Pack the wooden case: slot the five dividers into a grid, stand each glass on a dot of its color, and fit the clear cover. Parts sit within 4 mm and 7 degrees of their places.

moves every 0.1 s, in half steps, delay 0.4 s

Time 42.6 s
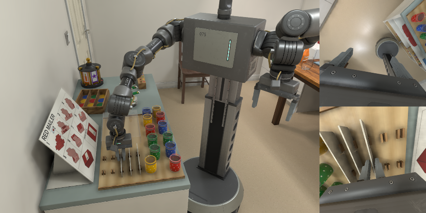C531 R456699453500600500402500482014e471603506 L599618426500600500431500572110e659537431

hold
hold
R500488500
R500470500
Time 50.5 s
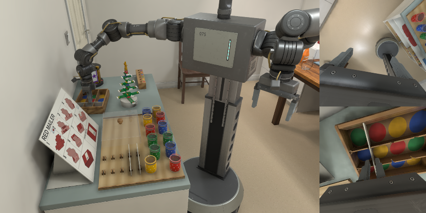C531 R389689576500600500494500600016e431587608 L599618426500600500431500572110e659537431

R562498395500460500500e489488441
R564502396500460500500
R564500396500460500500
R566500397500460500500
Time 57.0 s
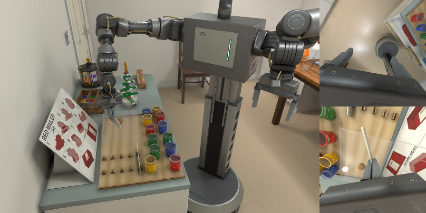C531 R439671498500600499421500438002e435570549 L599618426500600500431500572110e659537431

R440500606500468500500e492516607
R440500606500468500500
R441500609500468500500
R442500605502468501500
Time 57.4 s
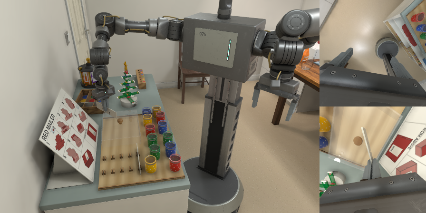C531 R427671519500600500436500423002e429572571 L599618426500600500431500572110e659537431

R441500604502468501500
R441500604502468501500
R441500604500468500500
R441500604500468500500
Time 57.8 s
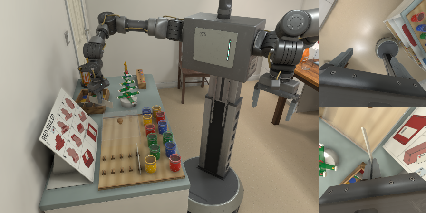C531 R415671540500600499455499411002e428575592 L598618426500600500431500572110e659537431

R440500606500468500500
R441502604502468501500
R441508604502470501500
R445520597502470501500
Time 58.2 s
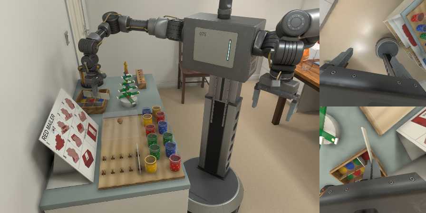C531 R403671561500600499475499403002e431577608 L599618426500600500431500572110e659537431

R457548575500476500500e502526508 Le500500500
R470570550502484501500e496532491
R487570525502492501500
R494548506
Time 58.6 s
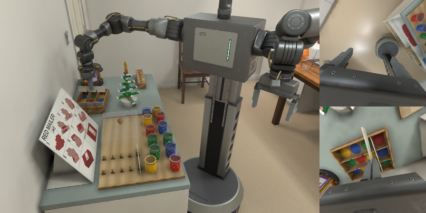C531 R392672582501600500496500400002e434580618 L599618426500600500431500572110e659537431

R501522498
hold
hold
hold
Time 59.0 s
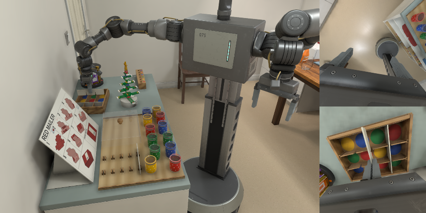C531 R386684591501600500506500400002e434585617 L598618426500600500431500572110e659537431

hold
R498500499
R496500500
R496502500
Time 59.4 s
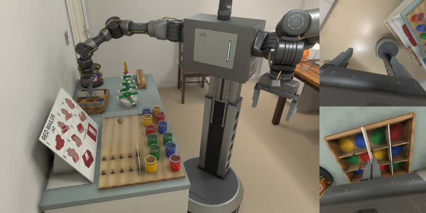C531 R387686591500600500506500400002e434586616 L599618426500600500431500572110e659537431

R498506499
R500510500
R500512500
R499514502
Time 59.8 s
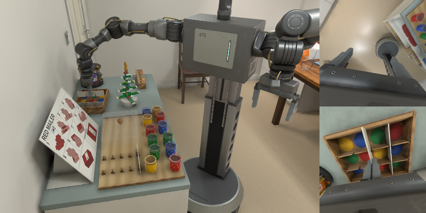C531 R386686591500600500506500400002e434586616 L599618426500600500431500572110e659537431

R500514500
R500512500499500502500
R503512499
R500512500
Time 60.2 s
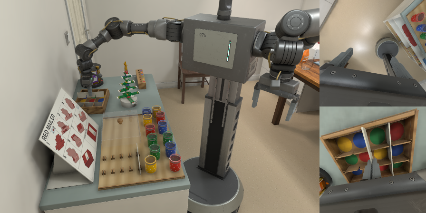C531 R386688591500600500506500400002e433587615 L599618426500600500431500572110e659537431

R500512500e503512499
R500512500e500516500
R500512500
R500510500
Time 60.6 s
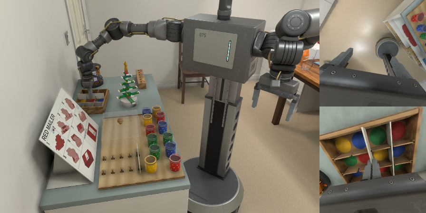C531 R386691591500600500506500400002e433588614 L599618426500600500431500572110e659537431

R500510500
R502512501
R500512500
R500512500
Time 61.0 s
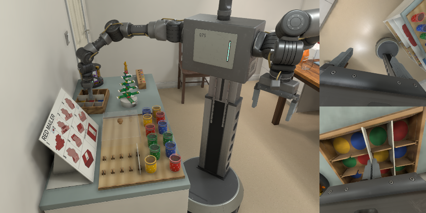C531 R386693591500600500506500400002e433590614 L599618426500600500431500572110e659537432

R500512500
R500512500
R500512500
R500510500500500500514
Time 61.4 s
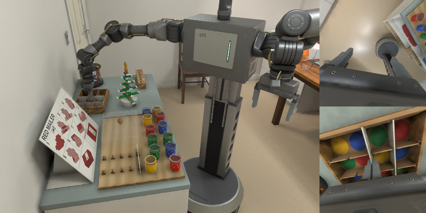C531 R386696591500600500506500400002e433591613 L599618426500600500431500572110e659537432

hold
hold
hold
hold
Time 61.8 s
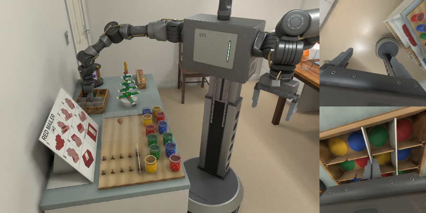C531 R386698591500600500506500400002e432592612 L599618426500600500431500572110e659537432

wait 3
R500486500e500486500
R500468500
R500442500
R505426498
R513408484500506500500
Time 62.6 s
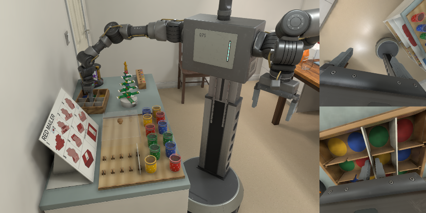C531 R386699591500600500506500400016e432593611 L599618426500600500431500572110e659537432

R525408463500512500508
R543434434501520498500
R558464411501528498500
R566490397501532498500
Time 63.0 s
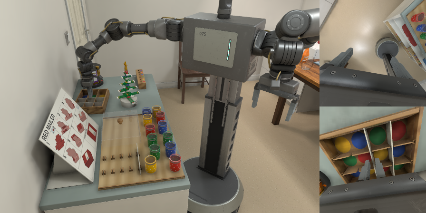C531 R386689590500600500506500400016e433588615 L599618426500600500431500572110e659536431

R568498392500532500500
R568502396498532499500
R568500396498532499500e482492442 Le500500500
R568500396498532499500
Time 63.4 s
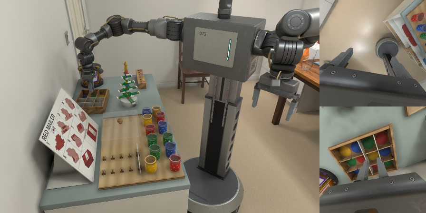C531 R393675580500600500494500400024e434584618 L599618426500600500431500572110e659536431

R567498393500532500500
R568500396501532498500
R566500397500534500500
R568500396498534499500
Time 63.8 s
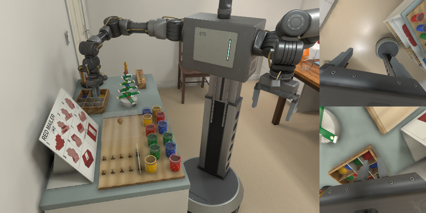C531 R407675559500600500472500404024e431583609 L599618426500600500431500572110e659536431

R568500396498532499500e494500403
R567500398498532499500e500498400
R568500396500532500500e508498393
R568498396500534500500e513490389
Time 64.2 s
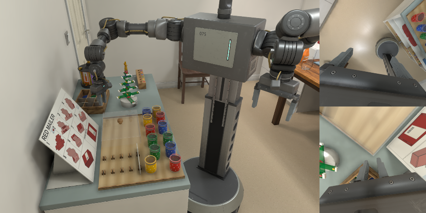C531 R420675538499600500452500412024e428583593 L599618426500600500431500572110e659536431

R567498393500532500500e519492385
R566498397500532500500e526498389
R568500396498532499500e532504392
R567500398498532499500e542490391 Le498496499
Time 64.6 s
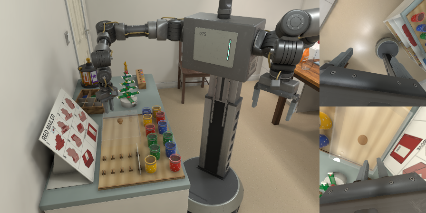C531 R433675518500600500433499425024e428583573 L599618426500600500431500572110e659536431

R568500396498532499500e550492393
R566498395500532500500e556500394
R566498395500534500500e561498397
R566498395500534500500e574494397
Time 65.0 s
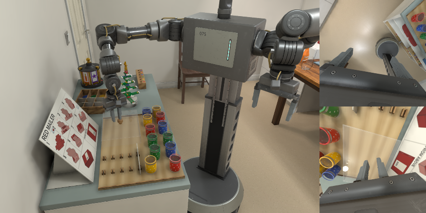C531 R447675497500600500419500442024e433582551 L599618426500600500431500572110e659536431

R566502399499532502500e578500403
R562514407499528502500e579520413
R554526418498524499500e573530428
R534536446498516499500
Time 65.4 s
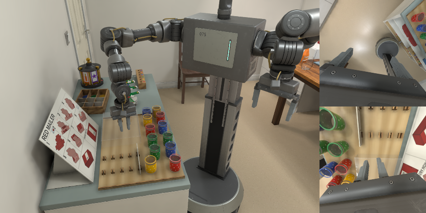C531 R460675476500600500408500462024e444582529 L599618426500600500431500572110e659536431

R514534474500508500500
R503522495
hold
R499500502497500501500
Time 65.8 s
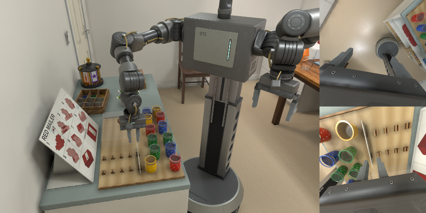C531 R473677457500600500402500481024e460584512 L599618426500600500431500572110e659536431

hold
hold
hold
R501510498
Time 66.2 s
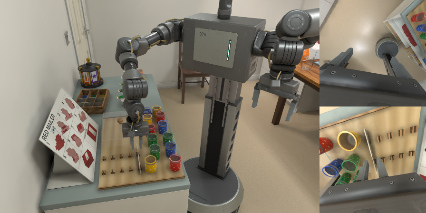C531 R475682454500600501401500484024e465588508 L599618426500600500431500572110e659537431

R501522498500498500500
R503538499
R504548500500496500500
R503556499
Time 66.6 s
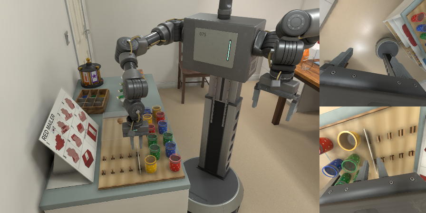C531 R475682454500600500401500485024e464588509 L599618426500600500431500572110e659537431

R503556499500498500490
R500546500
R502532501500500500481
R499516502
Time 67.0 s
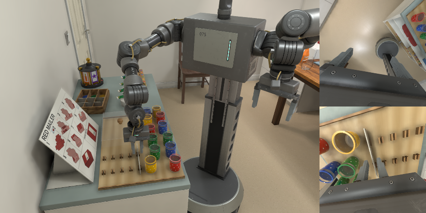C531 R475690453500600500402500483024e466592508 L599618426500600500431500572110e659537431

R499508502
hold
hold
R499494502
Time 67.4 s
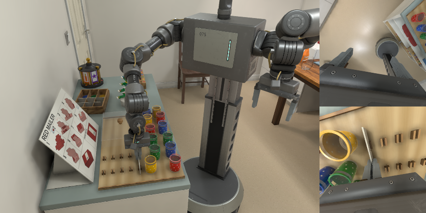C531 R476698453500600500402500482002e469599507 L599618426500600500431500572110e659537431

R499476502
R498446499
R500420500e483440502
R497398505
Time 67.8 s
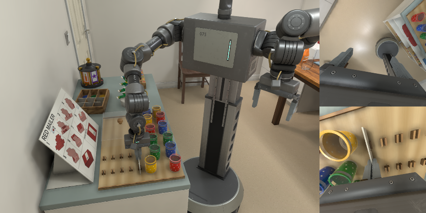C531 R476698453500600500402500482002e469599507 L599618426500600500431500572110e659537431

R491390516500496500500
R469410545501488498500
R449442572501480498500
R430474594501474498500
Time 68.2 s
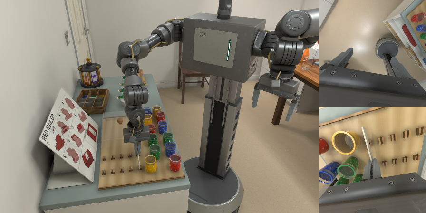C531 R475686453500600500402500482003e466593508 L598618426500600500431500572110e659537431

R426490601500470500500e427476588
R427500604502470501500e431480592
R429500600502472501500e440482593
R429502600503472499500
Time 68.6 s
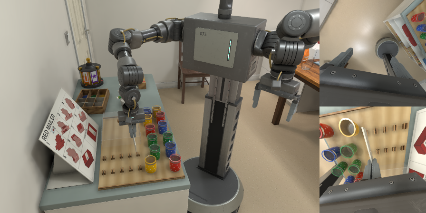C531 R469670463500600499404500473002e456580516 L599618426500600500431500572110e659536431

R428498602501470498500
R427500604500470500500
R428500602500472500500
R428500602500472500500e471490603
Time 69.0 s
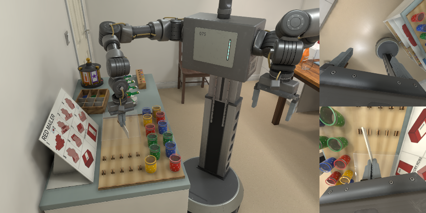C531 R454670483500600500411499454002e442576534 L599618426500600500431500572110e659536431

R430500603502470501500
R434500603502470501500
R436500604500470500500
R436500609500470500500
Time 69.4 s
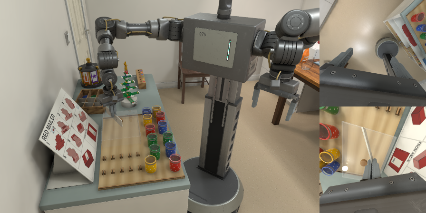C531 R440670503500600499422500437002e432575555 L598618426500600500431500572110e659537431

R439500608500472500500e499500602
R438500610502472501500e505498596
R441500609502470501500
R443500608502470501500
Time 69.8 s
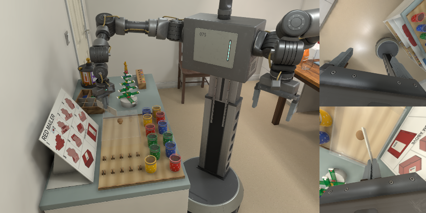C531 R427670524500600499437500423002e428574576 L599618426500600500431500572110e659537431

R443498608500470500500
R445500609500470500500
R445500613500470500500
R445500613502470501500
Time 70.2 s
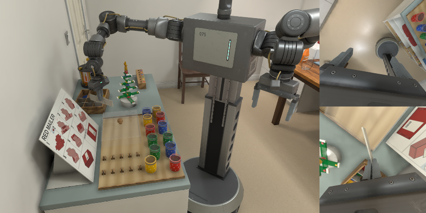C531 R414670546500600500453500411002e429574596 L599618426500600500431500572110e659537431

R446500612502470501500
R446500612502470501500
R447500610500472500500
R448506608500472500500
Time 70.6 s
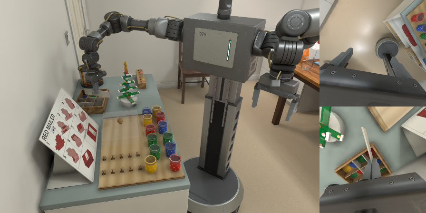C531 R403670568501600499472499404002e433578614 L599618426500600500431500572110e659537431

R449518606502472501500
R458548584501476503500
R469572556501484503500
R486570526e491520479
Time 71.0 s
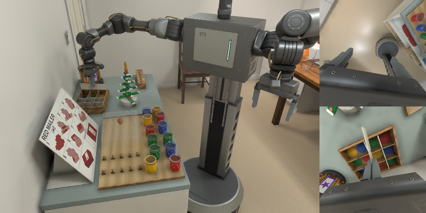C531 R393670590501600499491499400002e437582624 L599618426500600500431500572110e659537431

R493550508502496501500e492518482
R500524500
R501508498
hold
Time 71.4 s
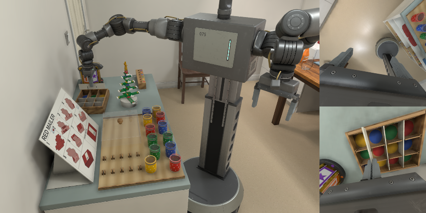C531 R385681605500600500505500400002e437584625 L599618426500600500431500572110e659537431

hold
hold
R501502498
R501508498
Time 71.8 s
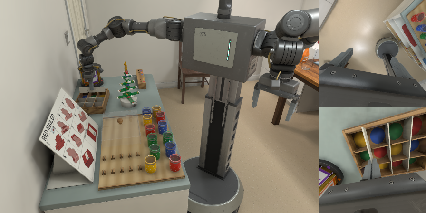C531 R385685606500600500506500400002e436587623 L599618426500600500431500572110e659536431

R500512500
R500512500
R498512499
R501512498
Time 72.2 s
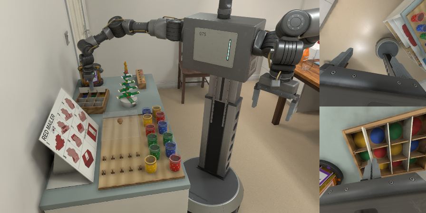C531 R385686605500600500506500400002e436587623 L599618426500600500431500572110e659536431

R500512500
R500512500
R500512500
R500512500
